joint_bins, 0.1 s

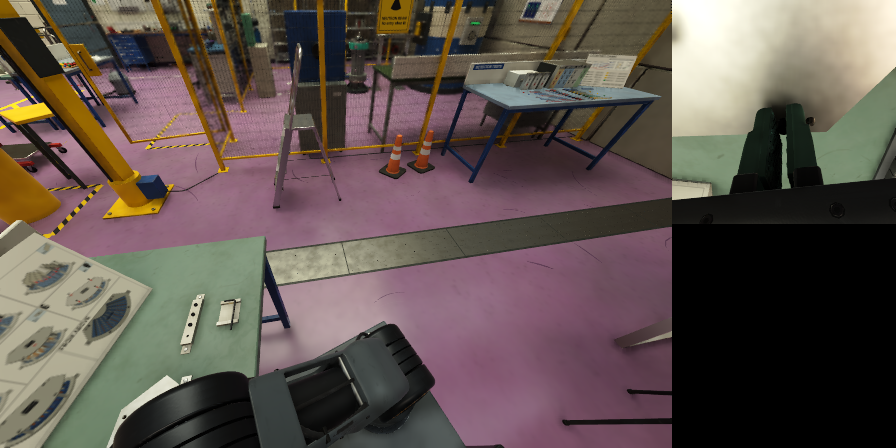R joints -92 41 78 0 61 -169, 45 546 105, 1 1 -100, -99 15 -1, 8. Torso joints 494. Base. Camera 13 130 674, 63 -32 -71, -45 -89 0

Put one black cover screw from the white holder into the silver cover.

128 128 128 129 128 168 0 128 128 128 128
